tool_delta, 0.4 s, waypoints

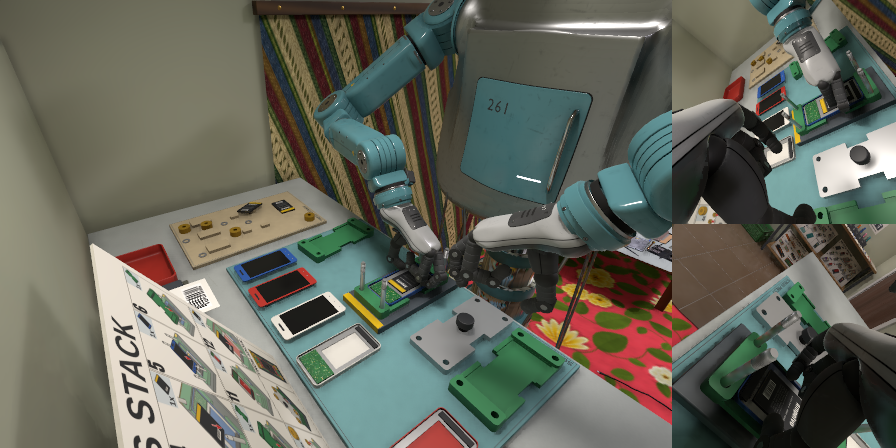R 133 409 485, -8 100 -6, 59 0 -81, 25, tips 16 19 107, 17 74 108, 6 44 69. L 189 292 318, 0 100 0, 82 0 -58, 40, tips 15 -9 116, 15 -84 117, 6 -43 74. Base. Camera 443, 0 52 86, 100 0 0

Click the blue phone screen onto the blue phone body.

R498500487500500500501t500499500i500500500m500500505 Lt500500500i500501500m500500500
